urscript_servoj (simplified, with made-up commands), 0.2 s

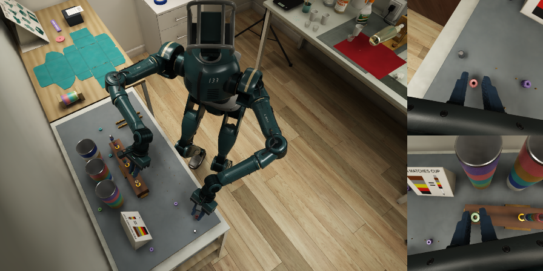R joints 103 20 -104 83 -106 76 81, 607 -99 180, 48 -14 -87, -26 -96 1, 17. L joints 87 43 -103 84 -107 48 35, 620 221 59, 48 -14 -86, -27 -96 1, 26. Torso joints 358. Base. Camera 921 413 1287, -48 -24 -84, -44 90 -1
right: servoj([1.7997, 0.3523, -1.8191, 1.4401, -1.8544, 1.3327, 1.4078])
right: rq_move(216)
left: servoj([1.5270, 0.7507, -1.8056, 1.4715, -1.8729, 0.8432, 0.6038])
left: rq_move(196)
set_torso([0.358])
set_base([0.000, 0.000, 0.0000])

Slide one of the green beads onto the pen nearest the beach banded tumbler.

right: servoj([1.7895, 0.3458, -1.8215, 1.4203, -1.8602, 1.3216, 1.3986])
right: rq_move(254)
set_base([0.000, 0.000, 0.0001])
